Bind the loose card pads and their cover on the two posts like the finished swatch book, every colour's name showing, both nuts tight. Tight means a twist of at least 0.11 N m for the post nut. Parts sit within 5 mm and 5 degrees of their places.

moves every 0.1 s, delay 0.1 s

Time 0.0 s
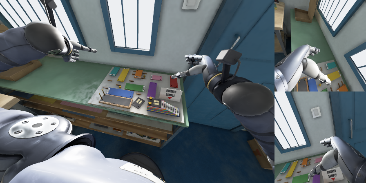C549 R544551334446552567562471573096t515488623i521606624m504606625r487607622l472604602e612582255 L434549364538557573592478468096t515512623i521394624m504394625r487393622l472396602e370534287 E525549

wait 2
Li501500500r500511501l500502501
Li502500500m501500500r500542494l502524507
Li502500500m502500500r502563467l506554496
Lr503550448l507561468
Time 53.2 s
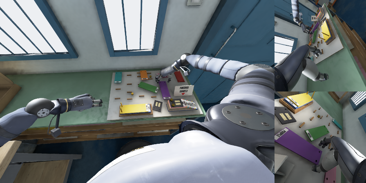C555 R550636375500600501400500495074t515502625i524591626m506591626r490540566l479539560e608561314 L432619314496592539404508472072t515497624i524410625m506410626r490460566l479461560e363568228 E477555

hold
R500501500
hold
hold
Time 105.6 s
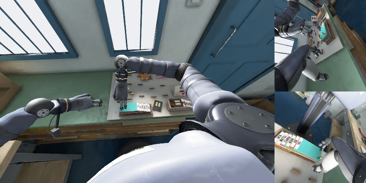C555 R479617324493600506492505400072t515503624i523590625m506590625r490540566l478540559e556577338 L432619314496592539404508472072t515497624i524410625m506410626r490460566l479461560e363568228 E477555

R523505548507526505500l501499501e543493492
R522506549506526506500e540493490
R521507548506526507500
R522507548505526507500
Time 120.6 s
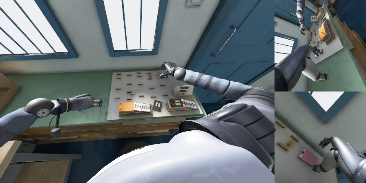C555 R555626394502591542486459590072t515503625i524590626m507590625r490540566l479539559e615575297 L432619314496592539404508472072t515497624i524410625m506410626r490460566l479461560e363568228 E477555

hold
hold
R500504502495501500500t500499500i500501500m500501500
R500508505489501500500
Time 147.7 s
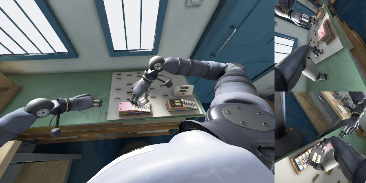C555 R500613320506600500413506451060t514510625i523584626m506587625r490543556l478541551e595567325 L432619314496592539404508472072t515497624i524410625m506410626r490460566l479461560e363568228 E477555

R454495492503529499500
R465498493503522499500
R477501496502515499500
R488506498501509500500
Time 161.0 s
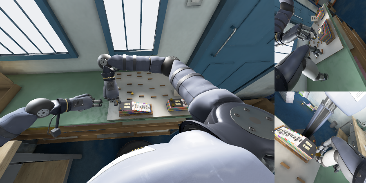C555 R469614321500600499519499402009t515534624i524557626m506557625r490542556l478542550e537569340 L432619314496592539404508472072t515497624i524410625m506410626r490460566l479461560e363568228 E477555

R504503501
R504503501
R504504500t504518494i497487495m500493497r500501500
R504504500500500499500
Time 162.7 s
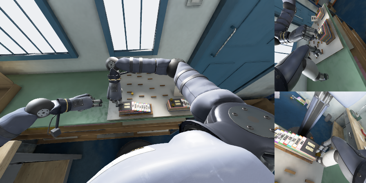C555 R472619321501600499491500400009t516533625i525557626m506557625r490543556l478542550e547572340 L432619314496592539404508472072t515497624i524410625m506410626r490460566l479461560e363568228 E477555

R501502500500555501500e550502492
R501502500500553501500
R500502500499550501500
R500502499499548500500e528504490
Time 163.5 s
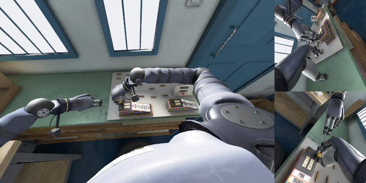C555 R472619321499600499400499501009t514533624i524556626m506557625r490543556l478542550e575581331 L432619314496592539404508472072t515497624i524410625m506410626r490460566l479461560e363568228 E477555

R500502499500553500500
R500502499500550500500
R499502499500531500500
R499502499500511500500t506518494i497487495
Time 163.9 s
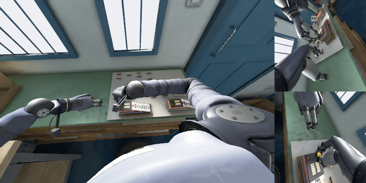C555 R472619321499600500427499568009t514533624i524556626m506557625r490543556l478542550e566593327 L432619314496592539404508472072t515497624i524410625m506410626r490460566l479461560e363568228 E477555

hold
hold
R500500500500500500500
hold
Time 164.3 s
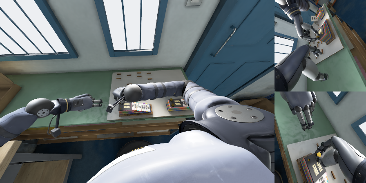C555 R472619321498600500434499575008t514533624i525556626m506557625r490543556l478542550e563595326 L432619314496592539404508472072t515497624i524410625m506410626r490460566l479461560e362568228 E477555

hold
hold
R500500500
Rt507519494
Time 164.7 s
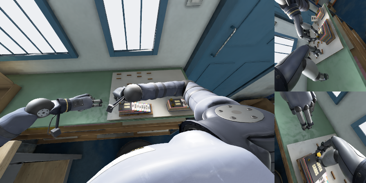C555 R472619321498600500434499575009t514533624i525556626m506557625r490543556l478542550e564594326 L432619314496592539404508472072t515497624i524410625m506410626r490460566l479461560e363568228 E477555

hold
hold
Rt505517494i496489495 Lt500498500i500502500m500502500
Rt502508498i498495498m500498499 Lt500490500i500510500m500510500
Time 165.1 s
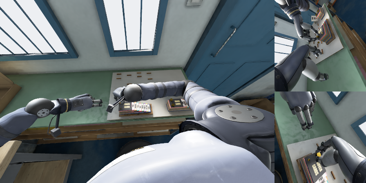C555 R472619321498600500434499575009t516533625i525556626m506557625r490543556l478542550e564594326 L432619314496592539404508472072t515497624i524410625m506410626r490460566l479461560e363568228 E477555

Rt499500500i501500500m500501500 Lt500488500i500512500m500512500
Rt499498500i501501500m500502500 Lt500489500i500512500m500512500
Rt500497500i500502500m500503500 Lt500490500i500512500m500512500
Rt500496500i500504500m500504500 Lt500490500i500511500m500511500
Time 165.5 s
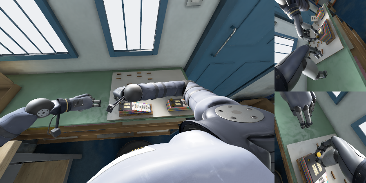C555 R472619321498600500434499575012t515531625i526558626m506558625r490543556l478542550e564594326 L432619314496592539404508472049t515486624i524422625m506422626r490460566l479461560e363568228 E477555

Rt500492499i501512499m500510500r500498502l500499501 Lt500490500i500505500m500506500
Rt500492499i499513499m500512500r500499504l501498505 Lt501500500
Rm500509500r500497505l500498504 Lt501490498i499507499m500507498r500500499l500499499
Rt500498500i498504500m500504500r500499506l501499506 Lt500497500i500502500m500502500r500500501l501500500
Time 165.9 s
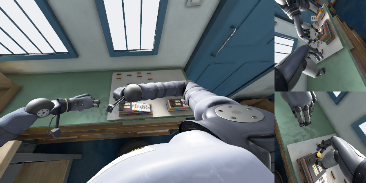C555 R472619321498600500434499575029t515524624i526568625m506568625r490541558l478541552e564595326 L432619314496592539404508472029t515476625i524431625m506432626r490460566l479461560e363568228 E477555

Ri499500500 Lt501488497i499505498m500505498r500500499l501500499
Rr500501503l501499504 Lt500501501i500498501m500498501
Rr500500502l500500502 Li500498501r500500501l500500501
Rr500500502 Lr500500501l500500501
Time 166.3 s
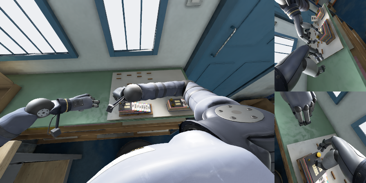C555 R472619321498600500434499575035t515522624i524572625m506572625r490540564l479539558e564595326 L432619314496592539404508472017t516468623i523436624m506436624r490460565l479461559e363568228 E477555

Rl500500501
R501494500500497500500
R503486501500493500500 Lt500501500
R508485503500483500500
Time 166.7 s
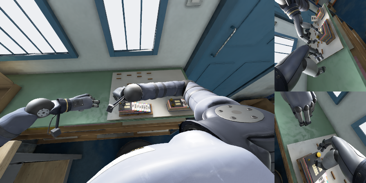C555 R472618321498600500433499574035t515522624i524572625m506572625r490540566l479539560e564594327 L432619314496592539404508472023t515472625i523434626m506434626r490460566l479461560e363568228 E477555

R514491505501472501500
R518496507501466502500 L507497502499494497500
R521497507500464502500 L517493504496485494500
R527499505501466505500 L525490505494477491500e507517514
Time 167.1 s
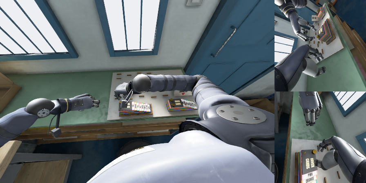C555 R477614323498600500411498545035t515522624i524572625m506572625r490540566l479539560e578585327 L433618314496592538406509468024t515473625i523434626m506434626r490460566l479461560e363568228 E477555

R535501501501469508500 L530489507493471489500
R544505496501476511500 L534489507492467489500
R551510492500485515500 L536489508491464490500
R549515490500492515500 L536491509491463490500
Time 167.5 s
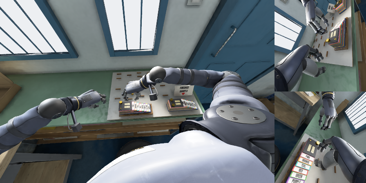C555 R491614323488599500401488502035t515522624i524572625m506572625r490540566l479539560e601573318 L446614316497596526428516433024t515473625i523434626m506434626r490460566l479461560e368577237 E477555

R540520490500497513500 L536493509491463492500
R528521492499500509500 L535496508490463494500
R517518496500501506500 L535498509490462495500
R508515498500500503500 L532500508491467497500
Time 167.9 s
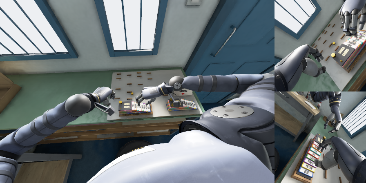C555 R507622319469595499405469495035t515522624i524571625m506572625r490540566l479539560e617559302 L461611319499599511476511404024t515473625i523434626m506434626r490460566l479461560e385592259 E477555

R504514499 L525500505493475499500
R501510499 L515501502495485500500
R499504499 L506501500498493500500
hold
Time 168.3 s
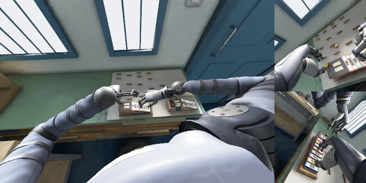C555 R510627318466594499406466495035t515522624i524572625m506572625r490540566l479539560e617559300 L471611321500600501514501401024t515473625i523434626m506434626r490460566l479461560e405597273 E477555

hold
R500500500
Rt500508500i500492500m500495500
Rt500510500i500490500
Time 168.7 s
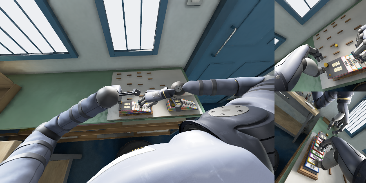C555 R510628318466594499406466495035t515522624i524572625m506572625r490540566l479539560e618560301 L472611321500600500516500401024t515473625i523434626m506434626r490460566l479461560e406597273 E477555

Rt500504500i500496500m500495500
Rt500504500i500497500m500495500
Rt500499500i500501500m500497500
Rt500504499i500497499m500499499l500500499
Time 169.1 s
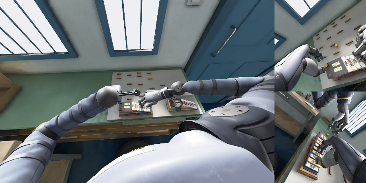C555 R510628318467594499406466495021t515529624i524564625m506566625r490540566l479539560e618560301 L472611321500600500516500401024t515473625i523434626m506434626r490460566l479461560e406597273 E477555

Rt500502500i500498500m500498500l500500499
Rt500504499i500498500m500497499
Rt501509497i499496499m500494498r500500497l500501498
Rt500499500i500501500m500501500r499500500l500500501
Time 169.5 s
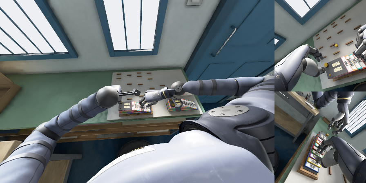C555 R510628318466594499406466495013t515533624i524561625m506562625r490540566l479539559e618560301 L472611321500600500516500401024t515473625i523434626m506434626r490460566l479461560e406597273 E477555

Rt500502500i500499500m500499500r499500500l501500500
Rt501507498i500496499m500497499r500500498l501500498
Rt501513496i499493498m500493498
Rt499494502i500502501m500502501r500500501l500500501
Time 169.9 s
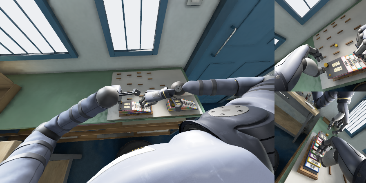C555 R510628318466594499406466495003t516540622i523558624m506559623r490540564l479539557e618560301 L472611321500600500516500401024t515473625i523434626m506434626r490460566l479461560e406597273 E477555

Rr500500502l500500502
R500501500t499489503m500505502r500500502
R500503500r500500501l500500501
R499504500
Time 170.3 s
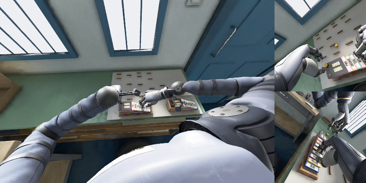C555 R510628318467594499406466495014t515532624i523561625m506562625r490540565l479539559e618560301 L472611321500600500516500401024t515473625i523434626m506434626r490460566l479461560e406597273 E477555

R499504499
R499503499
R500502500
R500503500
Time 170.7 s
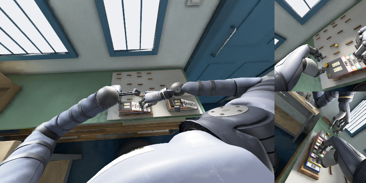C555 R509629318466594499406466495015t515532624i523561625m506561625r490540566l479539559e617561301 L472611321500600500516500401024t515473625i523434626m506434626r490460566l479461560e406597273 E477555

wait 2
Ri500501500m500502501
hold
Ri501502500
hold
R499501500m500503501 L499503500
R499502500m500503502 L499509500500501501500
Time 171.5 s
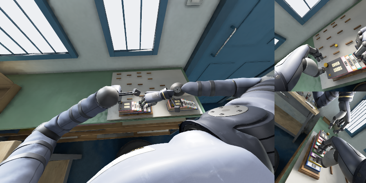C555 R509630318466594499406466496014t515532624i524561625m506561625r490540566l479539559e617561301 L472611321500600500516500401024t515473625i523434626m506434626r490460566l479461560e406597273 E477555

R499503500 L499513500
L500513500
R499504500i500502501m500504502 L500512500
L499511501
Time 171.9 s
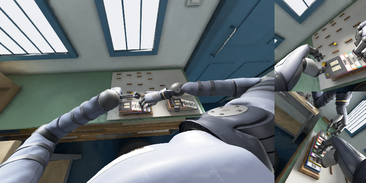C555 R509630318466594499406466495014t515532624i524561625m506561625r490540566l479539559e617561301 L472616321499600500515500401024t515473625i523434626m506434626r490460566l479461560e405599272 E477555

L499509501
Rm501505503
Ri500503501
hold
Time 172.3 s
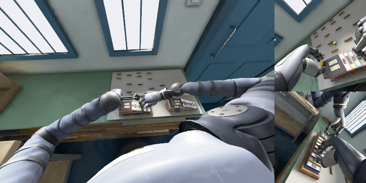C555 R509630318466594499406466495014t515532624i523561625m506561625r490540566l479539559e617561301 L472619321499600500515500401024t515473625i523434626m506434626r490460566l479461560e405600270 E477555

Rt500500501
Rm501506503
Lt500494500i500506500m500506500
Ri501503501 L499500500499501499500
Li500507500m500506500
Rm500506503 L499500501500501499500t500499500i500507500m500506500
Rt500499499i501504500 Li500507500m500506500
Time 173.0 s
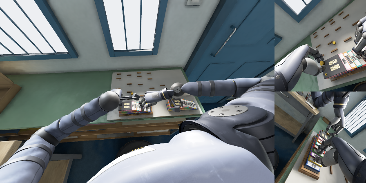C555 R509630318466594499406466495014t515532625i524561626m507561625r490540566l479539559e617561301 L472619321500600500514500401014t515469625i523439626m506440626r490460566l479461560e404600270 E477555

Rm500507503 L499501500500502500500t500497499i500503499m500501499
L499501500500507500500t500490497i499504498m500502498r500500499l500500499e492495498
L499500500500515500500t501483495i499506497m500505497r500500497l500500497
Ri500503501 L499500500500528500500t501481493i498509496m500508496l501500497
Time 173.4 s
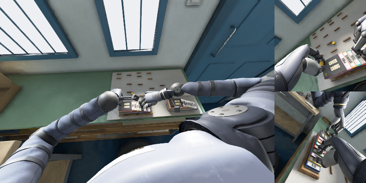C555 R509630318466594499406466495015t515531624i524562625m506561625r490540566l479539559e617561301 L472619321500600500509500400011t515468625i524442626m506442625r490460566l479461560e403599269 E477555

Rm500507503 L499500501500543500500t501482494r500500497
Rt500501500 L499500501500551499500r500500497l501499497
R498503500 L499500500500553499500m499508496r500500497
L499500500500553499500r500500497l500500498e479469503
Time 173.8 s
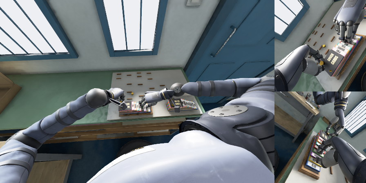C555 R509630318466594499406466495015t515531624i524562625m506561625r490540566l479539559e617561301 L472620321499600499454499411009t515467624i524443625m506442625r490460562l479461556e391592265 E477555

Rm500508503 L499500501500551499500r500500497l500500498
R498504500 L499500501500549499500
Rm501508503 L499500501500550499500
L499500501499552499500m500507497r499499498l500499498
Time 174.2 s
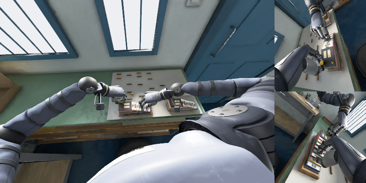C555 R509630318466594499406466495015t515532624i523562625m506561625r490540566l479539559e617561301 L471619321499600500405499467009t515467624i524442625m505443625r491460559l479460553e386582269 E477555

Ri501503501 L499500501499554499500
L500500500500556500500
L500500500500556500500i498511496r500498499l500499499e536484535
L499500500500556500500
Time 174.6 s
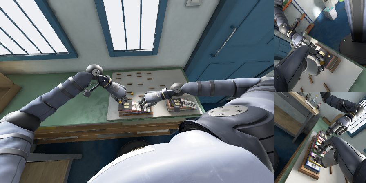C555 R509630318466594499406466496015t515532624i524562625m506561625r490540566l479539559e617561301 L471619321500600500406500535009t516466624i524442625m505443625r490459557l479459551e396578280 E477555

Rm501509503 L500500500500556500500e539476531
L500500500499553501500e536465529
R498503499 L499500500499534501500
Rm500509504 Le509488507
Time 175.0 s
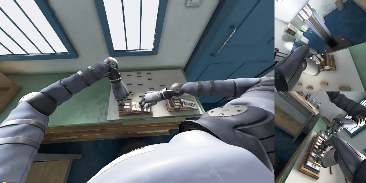C555 R509630318466594499406466496015t515532624i524561625m507561625r490540566l479539559e617561301 L472619321501600500470500595008t516466624i524442625m505444625r490458556l478458551e411568293 E477555

R498503499i500503501
hold
hold
hold
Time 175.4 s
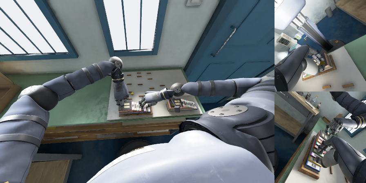C555 R509630318466594499406466496015t515532624i524562626m506562625r490540566l479539559e617561301 L472619321500600499481501598008t516466624i524442625m505444625r490458556l478458551e414565295 E477555

hold
L498500500
R498504500i501502500
Lt500485495i498510497m501505498r500499499
Lt500487496i498509497m501504499
Lt501485495m500505498
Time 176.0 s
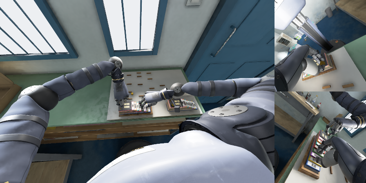C555 R509630318466594499406466495015t515532624i524563625m506562625r490540566l479539559e617561301 L472619321500600499481501598009t515467624i524442626m506443625r490457556l478458551e413565295 E477555

Lt502483494i497510496m500506497
R498504499m501508503 Li497511496m500507497
L498501500t501491497i499505498m500504498
L497501500501500500500t500501500i501500500m500500501
Ri500501500 L497501501501491500500t500501500i500498500m500498500
L497501501500475500500t500502500i500497500m500497500
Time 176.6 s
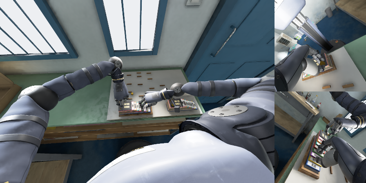C555 R509630318466594499406466496015t515532624i524563625m506562625r490540566l479539559e617561301 L471619321500600500481500598010t515468624i524442626m506442625r490457555l478458551e413565295 E477555

Rm501507503 L497501501500461500500t500503500i500496500m500496500
Ri499500501 L498501500500452500500t500506500i500492500m500492500r500501502l500501501e463507478
L499500500500447499500t500504500m500493499r500502506l500502505
R498504499 L499500500500446499500i499496500r500501504l500501504
